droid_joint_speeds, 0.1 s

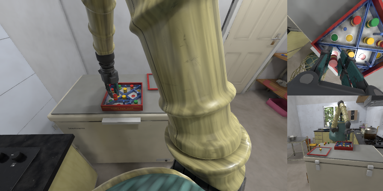R joints 158 -5 -10 119 14 -40 -12, 625 -276 970, 1 0 -100, -10 -99 0, 25. Torso joints 528. Base. Head -43 40. Camera 113 -59 1387, 57 -52 -64, -68 -74 0

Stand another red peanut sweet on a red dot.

[-0.03, 0.04, -0.02, 0.03, -0.01, 0.07, -0.03, 0.80, 0.000, 0.000, 0.000, 0.00, 0.00, 0.00]
